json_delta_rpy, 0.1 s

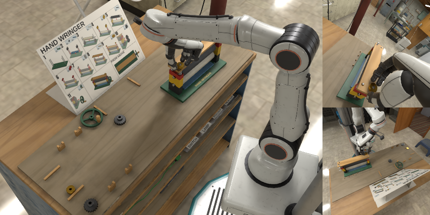R 467 -214 196, -1 1 -100, -49 -87 0, 29, tips 24 42 177, 34 92 178, 9 92 178, -14 61 80, -31 60 72. Camera 212 754 1172, 20 -59 -78, -94 -33 1

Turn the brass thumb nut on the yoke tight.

{"arm": {"position": {"x": -0.1, "y": -0.1, "z": 0.3}, "rotation": {"roll": 0.0, "pitch": 0.0, "yaw": 9.1}, "grip": 0.22, "thumb": {"thumb_x": -1.1, "thumb_y": -0.6, "thumb_z": -0.4}, "ring": {"ring_x": 0.1, "ring_y": -0.7, "ring_z": 2.6}, "little": {"little_x": -0.2, "little_y": -1.7, "little_z": 4.7}}}
